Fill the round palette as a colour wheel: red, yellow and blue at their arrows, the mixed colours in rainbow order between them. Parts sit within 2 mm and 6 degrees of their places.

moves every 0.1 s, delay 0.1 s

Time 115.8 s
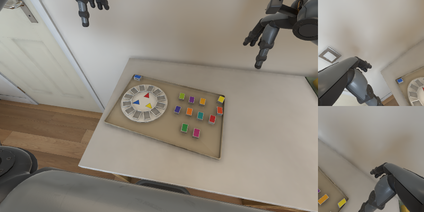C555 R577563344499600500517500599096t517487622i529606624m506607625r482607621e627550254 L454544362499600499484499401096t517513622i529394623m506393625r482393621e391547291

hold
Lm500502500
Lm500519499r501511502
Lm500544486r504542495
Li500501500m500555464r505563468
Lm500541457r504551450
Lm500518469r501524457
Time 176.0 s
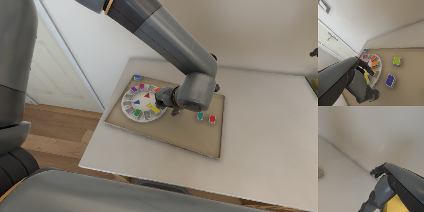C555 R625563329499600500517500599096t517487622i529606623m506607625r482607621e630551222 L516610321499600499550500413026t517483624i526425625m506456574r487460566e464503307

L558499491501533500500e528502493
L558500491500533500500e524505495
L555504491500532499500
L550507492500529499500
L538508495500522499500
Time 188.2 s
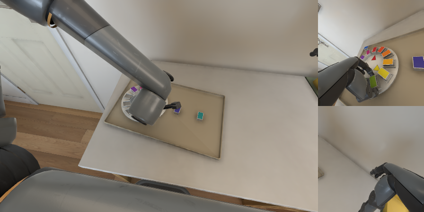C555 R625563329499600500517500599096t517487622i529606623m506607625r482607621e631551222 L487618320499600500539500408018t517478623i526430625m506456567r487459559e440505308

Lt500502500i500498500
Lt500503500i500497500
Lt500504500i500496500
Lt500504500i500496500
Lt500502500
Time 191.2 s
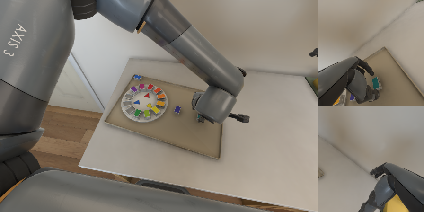C555 R625563329499600500517500599096t517487622i529606623m506607625r482607621e631551222 L542617319500600500485500401026t517483623i526425625m506457575r487460567e472512310

L500508500
L500506500t500498500i500502500
L500503500t500496500i500504500
L500501500t500496500i500504500
Lt500496500i500504500
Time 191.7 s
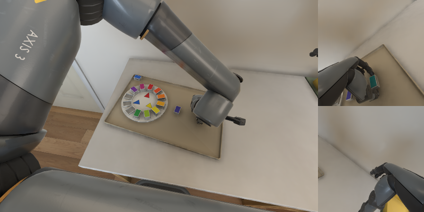C555 R625563329499600500517500599096t517487622i529606623m506607625r482607621e631551222 L542620320500600500485500401021t517480623i526428625m506457575r487460567e473513310

Lt500497500i500504500
Lt500497500i500504500
Lt500501500i500499500
Lt501497499i500503499m500500499r500500499
L500498500t501496499i500504499m500500497r500500497
L500492500
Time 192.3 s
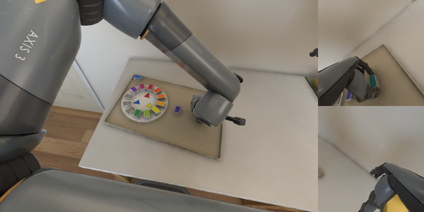C555 R625563329499600500517500599096t517487622i529606623m506607625r482607621e631551222 L542620320500600500485500401018t517477623i526431625m506456574r487460565e473513310

L498485500t500496500i500504499m500500497r500500497
L490481500500502501500m500500497r500500497
L479481502500504501500m500500497r500500497
L465486505500507500500i500504500m500500497r500499498e462481497
L452493506500510500500e451482496
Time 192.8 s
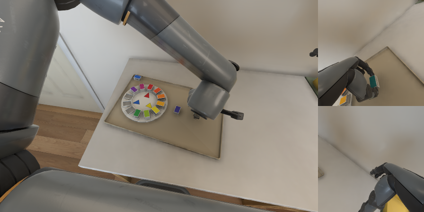C555 R625563329499600500517500599096t517487622i529606623m506607625r482607621e630551222 L533611321499600500479500402017t516477623i526431624m506456569r487459561e461505309

L444497507500512500500e442486494
L440499507500512500500t501495499i500506499m500499499r500499499e437490489
L440500507500512501500
L440500507500512501500
L440499508500512501500
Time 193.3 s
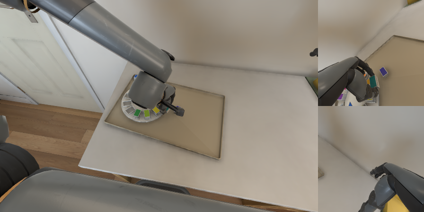C555 R625563329499600500517500599096t517487622i529606623m506607625r482607621e630551222 L501611324500600500457500410017t516477623i525432625m506456567r487458560e426501301

L440500507500512501500e421519460
L443501506500511500500e421533452
L447504506500510500500e433540448
L460504506501508500500e453536455
L473505504501506501500e472528469
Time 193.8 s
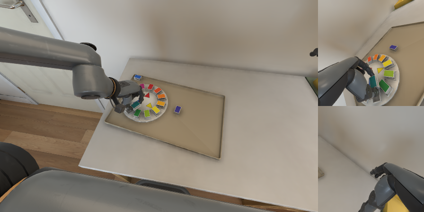C555 R625562329499600500517500599096t517487622i529606623m506607625r482607621e631551222 L473612327501600500440501420017t516477623i525432625m506455567r487458560e390517276

L486507503e487515486
L495508502
L499506500
hold
hold
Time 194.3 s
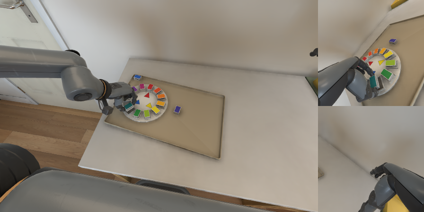C555 R625563329499600500517500599096t517487622i529606623m506607625r482607621e631551222 L469615327500600501438500422017t516477623i525432625m506455567r487458560e387520273

hold
L503501498499498500500
L504502497500497500500
L503502498500498500500e500502503
L501502499500499500500e500504502
